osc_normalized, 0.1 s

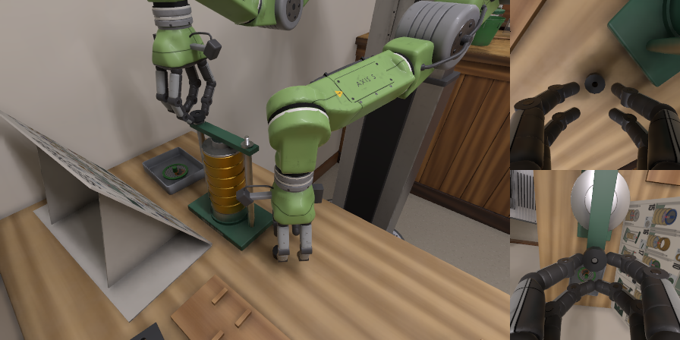R 603 -102 237, 0 0 -100, 97 26 0, 24, tips 18 -20 146, 18 20 147, -18 5 142, -18 -7 142. L 573 143 42, 0 0 -100, -62 -78 0, 38, tips 19 27 147, 18 -27 147, -18 -27 146, -18 27 147. Camera 830 355 464, -51 -61 -60, -75 66 -3

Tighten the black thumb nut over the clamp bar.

[-0.013, 0.007, -0.001, 0.002, 0.000, -0.162, 0.85, 0.000, -0.044, 0.019, 0.000, 0.068, 0.031, 0.000, 0.019, 0.012, 0.000, -0.019, 0.013, 0.000, 0.000, 0.000, 0.000, 0.000, 0.000, 0.40, 0.000, 0.000, 0.000, 0.000, 0.000, 0.000, 0.000, 0.000, 0.000, 0.000, 0.000, 0.000]
